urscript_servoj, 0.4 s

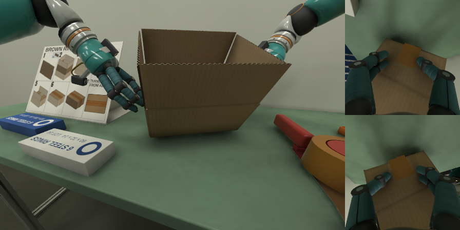R joints 120 78 -123 86 -20 59 -12, 516 -249 110, -3 64 -77, -99 -14 -9, 58, tips 0 -34 145, 12 36 146, -12 44 146. L joints 68 42 -30 99 -93 83 53, 501 34 103, 2 -63 -78, 100 -6 6, 61, tips 0 40 146, 12 -38 147, -12 -39 146. Torso joints 447. Base. Head -8 22. Camera 197 -13 175, 92 -13 -38, -14 -99 0
servoj([2.0987, 1.3630, -2.1413, 1.5093, -0.3455, 1.0213, -0.2150]) # right
rq_move(139) # right
set_thumb([0.000, -0.034, 0.145]) # right
set_index([0.012, 0.036, 0.146]) # right
set_middle([-0.012, 0.044, 0.146]) # right
servoj([1.1787, 0.7385, -0.5294, 1.7345, -1.6279, 1.4514, 0.9194]) # left
rq_move(132) # left
set_thumb([0.000, 0.040, 0.146]) # left
set_index([0.012, -0.038, 0.147]) # left
set_middle([-0.012, -0.039, 0.146]) # left
set_torso([0.447])
set_base([0.000, 0.000, 0.0000])
set_head([-0.1386, 0.3842])

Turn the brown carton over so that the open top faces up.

servoj([2.0177, 1.1583, -2.1827, 1.2469, -0.2079, 1.2802, -0.1462]) # right
rq_move(133) # right
set_thumb([0.000, -0.037, 0.146]) # right
set_middle([-0.012, 0.042, 0.147]) # right
servoj([1.2204, 0.6501, -0.5548, 1.4839, -1.4755, 1.5443, 0.9116]) # left
rq_move(164) # left
set_thumb([0.000, 0.037, 0.145]) # left
set_middle([-0.012, -0.027, 0.145]) # left
set_torso([0.445])
